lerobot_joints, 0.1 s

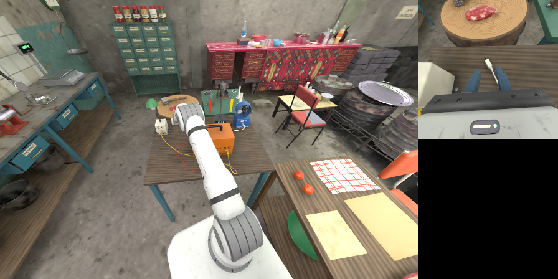R joints 2 65 66 99 -9 89, 904 -57 66, 73 -17 -67, -23 -97 0, 34. Torso joints 523. Base. Camera -2 116 757, 64 -30 -70, -42 -91 0
{"j1.pos": 1.6, "j2.pos": 64.8, "j3.pos": 66.2, "j4.pos": 99.1, "j5.pos": -8.7, "j6.pos": 88.7, "grip.pos": 31, "t1.pos": 522.9, "forward.pos": 0.0, "left.pos": 0.0, "turn_left.pos": 0.0}

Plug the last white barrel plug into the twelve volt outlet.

{"j1.pos": 1.6, "j2.pos": 64.9, "j3.pos": 66.1, "j4.pos": 99.4, "j5.pos": -8.7, "j6.pos": 88.4, "grip.pos": 31, "t1.pos": 522.9, "forward.pos": -0.1, "left.pos": 0.0, "turn_left.pos": 0.0}
